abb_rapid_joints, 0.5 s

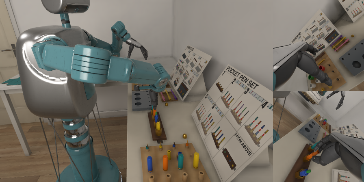R joints 103 52 -115 100 -53 40 120, 471 -172 93, 1 7 -100, 9 99 7, 19, tips 15 30 124, 24 64 125, 7 64 126. L joints 52 48 -23 144 53 -115 56, 409 238 225, 0 0 -100, -100 0 0, 96, tips 15 12 123, 21 -106 124, 4 -106 125. Torso joints 285. Base. Camera 388 -909 492, 0 92 -40, 100 -3 -7
T_ROB_R: MoveAbsJ [103.3,52.1,-115.0,100.1,-53.0,40.4,119.8], vmax, fine, tool0;
T_ROB_R: g_MoveTo 19.1;
T_ROB_R: Set_thumb [15.1,29.6,123.9];
T_ROB_R: Set_index [24.1,63.6,125.2];
T_ROB_R: Set_middle [6.7,63.7,125.6];
T_ROB_L: MoveAbsJ [51.6,47.8,-23.3,143.5,52.6,-115.1,56.2], vmax, fine, tool0;
T_ROB_L: g_MoveTo 96.0;
T_ROB_L: Set_thumb [15.2,12.0,123.1];
T_ROB_L: Set_index [21.2,-105.7,124.2];
T_ROB_L: Set_middle [4.1,-106.2,125.3];
Set_torso [285.1];
Set_base [0.0,0.0,0.0];

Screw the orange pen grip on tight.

T_ROB_R: MoveAbsJ [95.5,29.9,-105.0,67.1,-46.4,88.9,66.7], vmax, fine, tool0;
T_ROB_R: Set_thumb [15.4,29.8,123.9];
T_ROB_R: Set_index [24.6,63.8,125.2];
T_ROB_R: Set_middle [6.7,64.4,125.6];
Set_base [-0.1,0.0,0.0];
